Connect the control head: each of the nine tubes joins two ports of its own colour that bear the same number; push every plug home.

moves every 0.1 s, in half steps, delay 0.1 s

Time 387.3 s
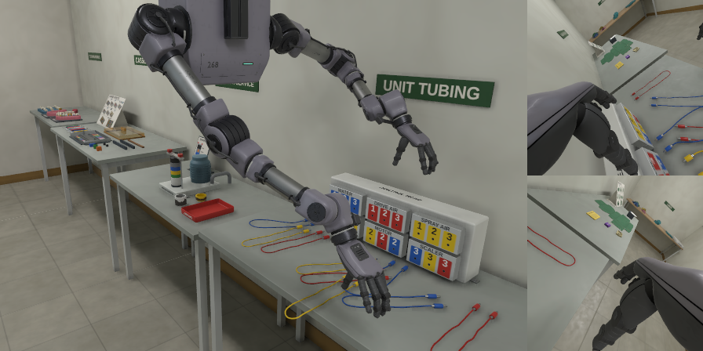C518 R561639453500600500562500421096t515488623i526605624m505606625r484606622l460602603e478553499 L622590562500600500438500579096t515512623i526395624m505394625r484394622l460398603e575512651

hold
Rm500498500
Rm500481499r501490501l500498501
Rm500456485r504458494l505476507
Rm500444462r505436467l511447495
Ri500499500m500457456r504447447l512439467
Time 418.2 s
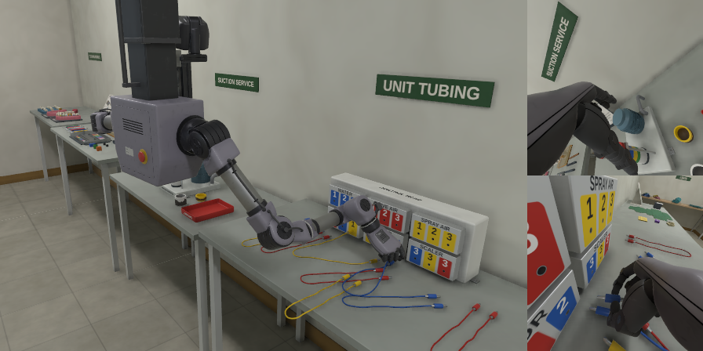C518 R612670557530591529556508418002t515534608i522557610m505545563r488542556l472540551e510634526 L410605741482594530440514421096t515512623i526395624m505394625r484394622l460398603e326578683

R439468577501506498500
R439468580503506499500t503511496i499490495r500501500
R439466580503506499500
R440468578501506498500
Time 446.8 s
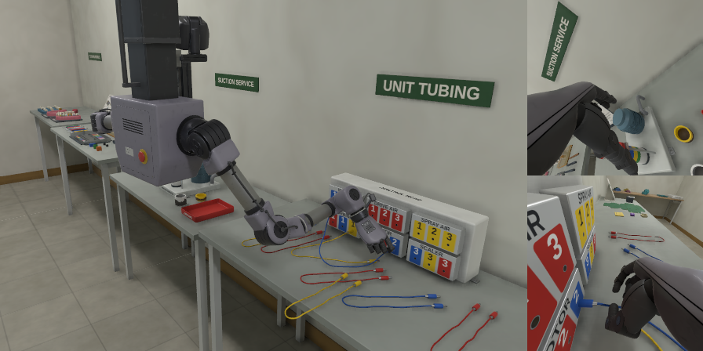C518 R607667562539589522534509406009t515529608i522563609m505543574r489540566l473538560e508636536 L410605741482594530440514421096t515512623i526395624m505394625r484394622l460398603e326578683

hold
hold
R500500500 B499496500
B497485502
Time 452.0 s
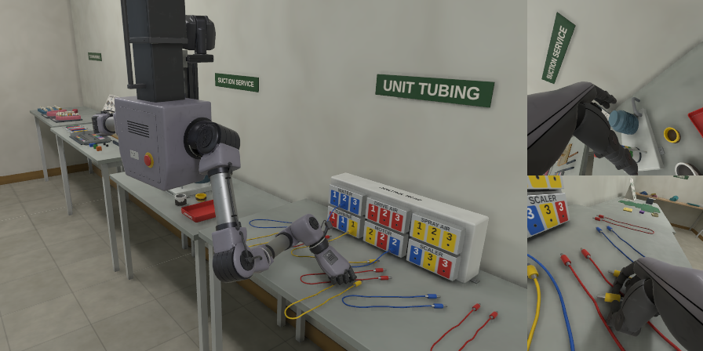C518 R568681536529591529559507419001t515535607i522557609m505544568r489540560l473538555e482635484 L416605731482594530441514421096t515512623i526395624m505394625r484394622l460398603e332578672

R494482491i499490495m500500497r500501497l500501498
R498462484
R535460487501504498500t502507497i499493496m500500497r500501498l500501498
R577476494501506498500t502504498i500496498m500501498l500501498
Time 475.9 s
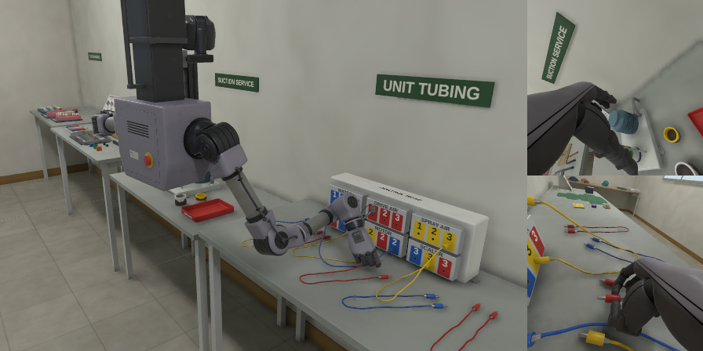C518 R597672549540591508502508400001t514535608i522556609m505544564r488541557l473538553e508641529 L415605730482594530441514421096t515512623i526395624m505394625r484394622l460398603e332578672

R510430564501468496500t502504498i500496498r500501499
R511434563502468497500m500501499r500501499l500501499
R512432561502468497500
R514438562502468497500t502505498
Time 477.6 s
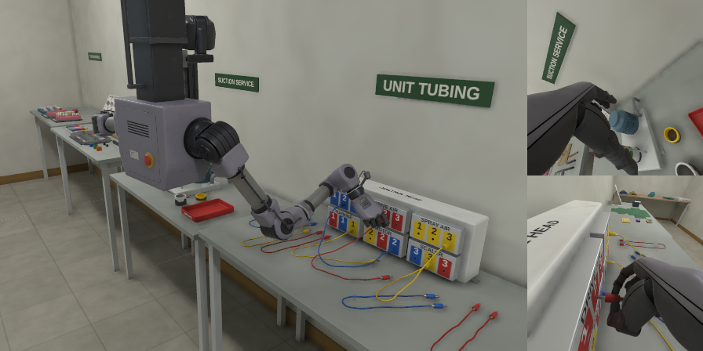C518 R606651578540588526538509408002t515534608i522557609m505545563r488543555l472540551e513636547 L415605731482594530441514421096t515512623i526395624m505394625r484394622l460398603e332578672

R505500503
Rt502506498i500494497
R503498502t502507497i500493496
Rt502508497i499492496
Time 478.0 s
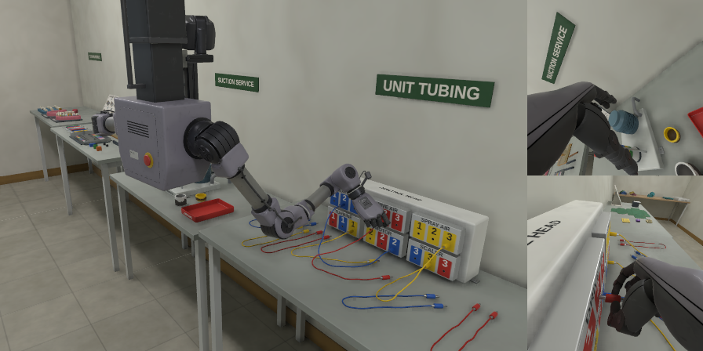C518 R607651578540588525538509408001t514534608i522557609m505545563r488543555l472540551e514636548 L415605731482594530441514421096t515512623i526395624m505394625r484394622l460398603e332578672

Rt502509496i499491495
Rt502510496
R503498502501500498500t503514494i499487493r500500501
R506496506503504495500t505523487i498479485m500500501l500500501
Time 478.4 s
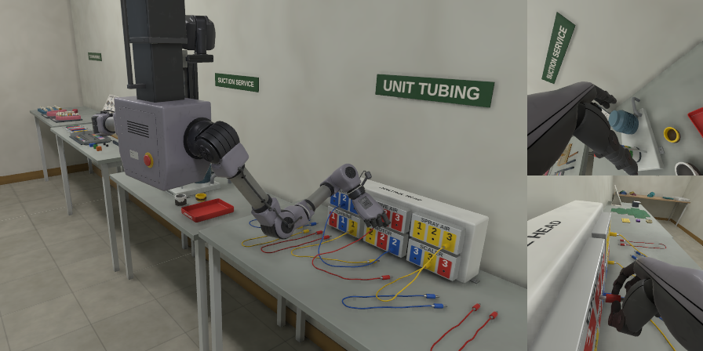C518 R607651578540588526538509408000t513535608i522556609m505545563r488543556l472540551e514636548 L415605731482594530441514421096t515512623i526395624m505394625r484394622l460398603e332578672

R508494510507510493500t508530480i498473477
R510492517511514488500t509529479i498473476
R510488524512516486500t510529479i498472475
R512488529513516487500t511527480m500500499l500500499
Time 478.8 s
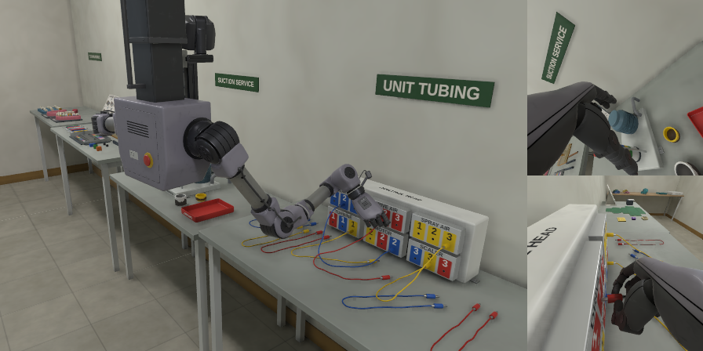C518 R608650579547584526531512406000t510539607i522557609m505545564r488543556l472540552e513636550 L415606730482594530441514421096t515512623i526395624m505394625r484394622l460398603e332578672

R514486533513516487500t512527480r500500499
R515486532513512487500
R518486534513506487500i497468474
R522484536509502489500
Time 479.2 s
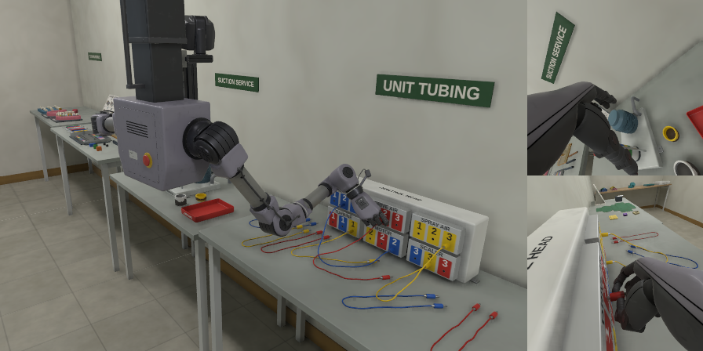C518 R609649582556578527522517404000t507544605i522561610m505545563r488543556l472540551e513635553 L415606730482594530441514421096t515512623i526395624m505394625r484394622l460398603e332578672

R523484534
R524484533t514521483i497465473
hold
hold
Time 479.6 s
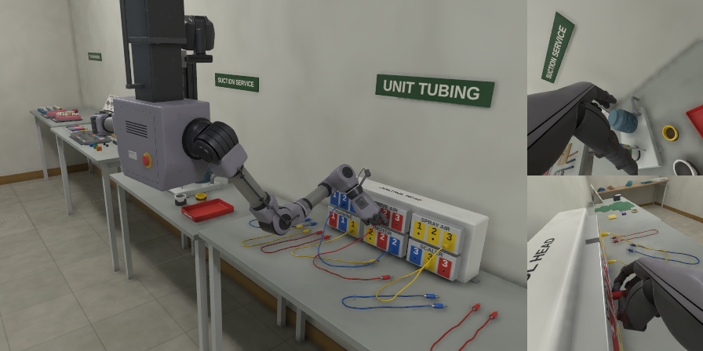C518 R610649583558577527521518404000t506547604i522562610m505545563r488543556l472540551e513634555 L415606730482594530441513421096t515512623i526395624m505394625r484394622l460398603e332578672

hold
R520486528
hold
hold
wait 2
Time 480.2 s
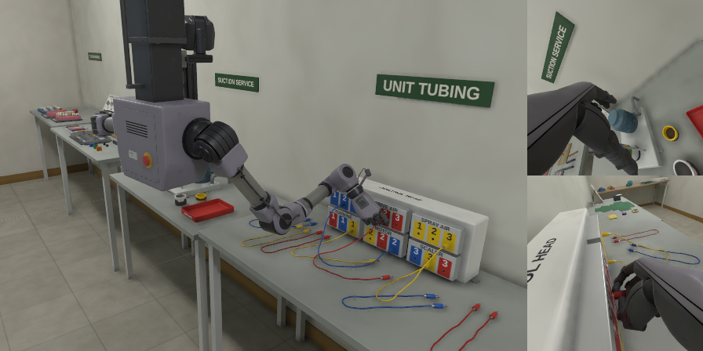C518 R610649583558577527521518404000t506547604i522563611m505545563r488543556l472540551e513634555 L415606730482594530441514421096t515512623i526395624m505394625r484394622l460398603e332578672

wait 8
R508494513t514518486i498468477m500499501r500500501l500500501
R499500497t510506495i498478487m500499504r500498504l500499504
R496502495t510489502i499494497m500499508r500499505
R493502493t509484504i500502499m500499510r500497507l501497506
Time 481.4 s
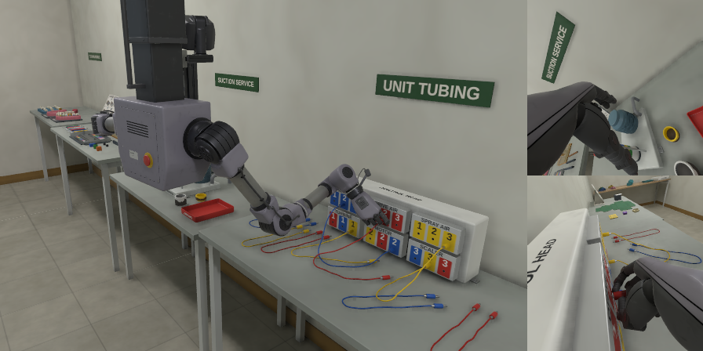C518 R610649583559576528522519404000t506546605i522562611m505544563r488542556l472540552e512635553 L415605730482594530441514421096t515512623i526395624m505394625r484394622l460398603e332578672

R490502493496494502500t508484503i500503499m500500508r500498508l500498506
R486502488492490509500t506486503i500503499m500499505r500499509
R487502487488488511500t505490501m500500503r500501508
R488502482488486511500t502497500i500501499m500500501
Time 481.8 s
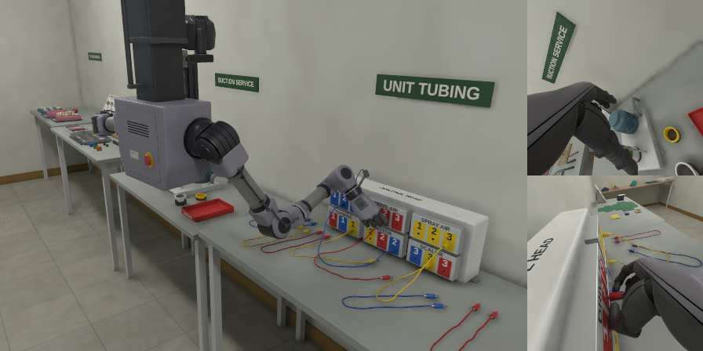C518 R608649581556578529525517405010t515529609i522564610m505544574r489539565l473537559e511637551 L415605731482594530441514421096t515512623i526395624m505394625r484394622l460398603e331578672

R487502484488486511500t499502500i500499500r500501500
R488502485489490509500t498504499i500499500m500500499r500500497
R493500493494494506500
hold
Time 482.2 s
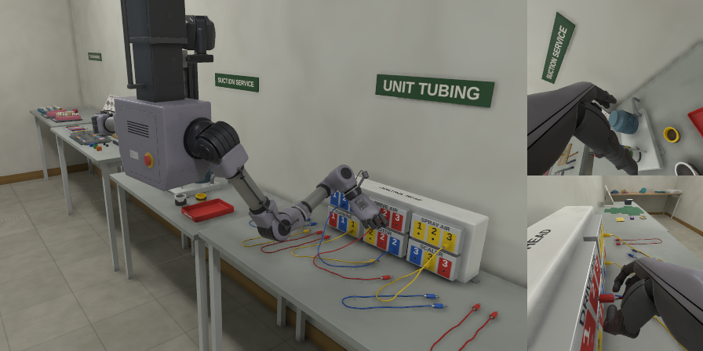C518 R606650578548584526532511406012t517527609i522564609m505543575r489540568l473537560e511638548 L415605731482594530441514421096t515512623i526395624m505394625r484394622l460398603e332578672

Rt499501500
Rt499500500i500498500
Rt499503500i499495500
Rt500504500
